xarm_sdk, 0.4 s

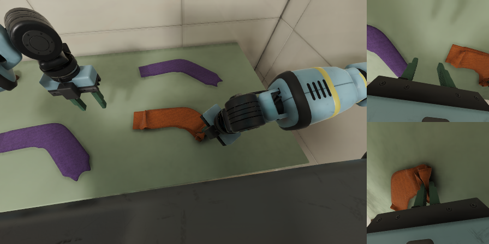R 421 -126 822, 32 20 -93, -77 -52 -38, 8. L 508 223 923, 0 -1 -100, 1 -100 1, 50. Base. Head -8 58. Camera 187 -10 1283, 52 -7 -85, -14 -99 0
right.set_servo_cartesian([421.3, -125.6, 821.7, -157.8, -0.8, -56.4])
right.set_gripper_position(65)
left.set_servo_cartesian([507.8, 222.9, 923.4, 179.7, 0.0, 0.8])
left.set_gripper_position(385)
base.move(0.0, 0.0, 0.0)
head.move(-8.0, 58.1)

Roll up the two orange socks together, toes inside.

right.set_servo_cartesian([423.3, -124.7, 832.1, -172.7, -1.0, -56.2])
right.set_gripper_position(41)
left.set_servo_cartesian([508.0, 222.8, 923.4, 179.7, 0.0, 0.7])
base.move(0.0, 0.1, 0.0)
head.move(-7.9, 58.0)
